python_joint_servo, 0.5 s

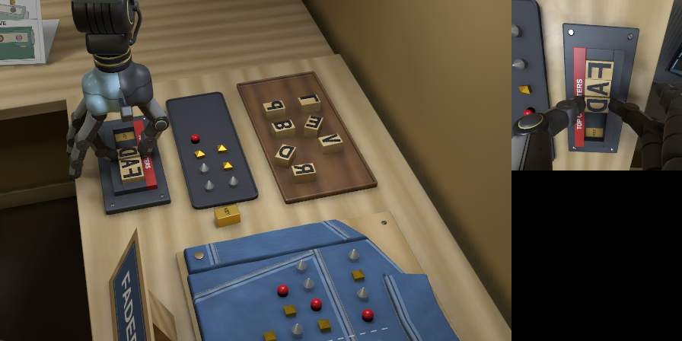R joints -6 37 36 134 -57 25 -107, 419 280 22, 0 0 -100, -96 -29 0, 33, tips 0 -29 175, 30 95 176, 0 27 178, -30 94 176. Torso joints 495. Camera 709 -760 873, -5 76 -65, 100 4 -2
arm.servo_j([-0.109, 0.652, 0.630, 2.337, -0.986, 0.442, -1.865])
arm.gripper.move(0.033)
arm.move_thumb(0.000, -0.029, 0.175)
arm.move_index(0.030, 0.095, 0.176)
arm.move_middle(0.000, 0.027, 0.178)
arm.move_ring(-0.030, 0.094, 0.176)
torso.move(0.495)

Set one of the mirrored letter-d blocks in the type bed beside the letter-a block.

arm.servo_j([-0.106, 0.653, 0.631, 2.338, -0.989, 0.438, -1.869])
arm.gripper.move(0.047)
arm.move_thumb(0.000, -0.037, 0.176)
arm.move_index(0.030, 0.105, 0.171)
arm.move_middle(0.000, 0.035, 0.178)
arm.move_ring(-0.030, 0.103, 0.171)
